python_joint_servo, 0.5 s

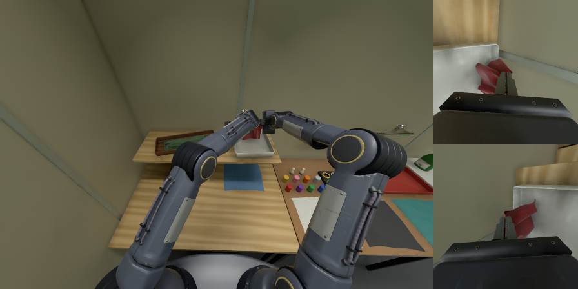R joints 2 36 1 74 -23 19 -86, 733 -249 378, 79 9 -61, -61 -1 -79, 3. L joints -39 69 -8 39 -47 43 -36, 731 -149 376, 79 -7 -61, 62 1 79, 2. Torso joints 594. Base. Head 0 42. Camera 59 -2 835, 74 0 -67, 0 -100 0
right.servo_j([0.031, 0.635, 0.021, 1.287, -0.404, 0.324, -1.494])
right.gripper.move(0.003)
left.servo_j([-0.684, 1.203, -0.141, 0.682, -0.817, 0.754, -0.620])
left.gripper.move(0.002)
torso.move(0.594)
base.move(0.000, 0.000, 0.000)
head.move(-0.001, 0.735)

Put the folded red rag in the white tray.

right.servo_j([0.040, 0.593, 0.012, 1.398, -0.400, 0.395, -1.484])
right.gripper.move(0.002)
left.servo_j([-0.695, 1.145, -0.107, 0.843, -0.772, 0.783, -0.599])
left.gripper.move(0.000)
head.move(-0.001, 0.736)
